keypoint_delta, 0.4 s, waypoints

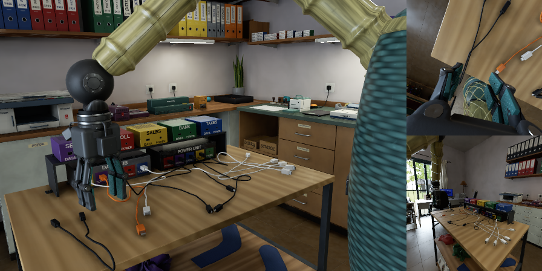R -216 260 600, 1 100 0, 68 0 74, 58. Base. Camera 398, -1 23 97, 100 2 0

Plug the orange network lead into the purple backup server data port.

R510515523542500482458500521 B500500500
